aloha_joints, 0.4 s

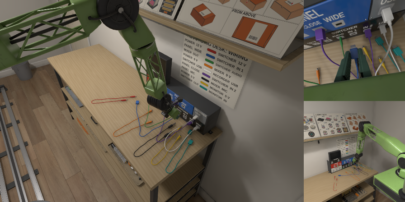R joints 8 71 93 -25 -20 11, 1023 -104 897, 57 6 -82, 11 -99 0, 20. Torso joints 971. Base. Camera 483 -692 1676, 41 65 -65, 85 -53 1
[0.144, 1.247, 1.628, -0.429, -0.355, 0.192, 0.19, 0.971, 0.000, 0.000, 0.000]

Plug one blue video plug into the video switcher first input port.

[0.138, 1.332, 1.474, -0.507, -0.298, 0.273, 0.00, 0.971, 0.000, 0.000, 0.000]
